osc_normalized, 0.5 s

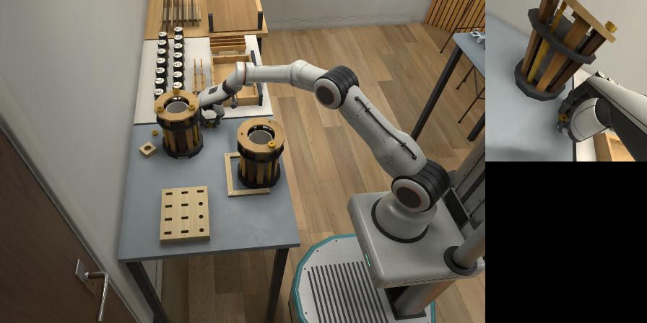R 619 -584 842, 2 -1 -100, 96 -29 2, 14, tips 22 48 177, 34 84 178, 9 84 178, -14 57 87, -30 56 78. Base. Camera 618 544 1950, -8 -63 -77, -99 12 0

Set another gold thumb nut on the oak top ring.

[0.000, -0.007, 0.298, 0.000, 0.000, 0.000, 1.00, 0.000, 0.000, 0.000, 0.000, 0.000, 0.000, 0.000, 0.000, 0.000, -0.005, 0.010, -0.036, -0.008, 0.011, -0.025, 0.000, 0.000, 0.000]
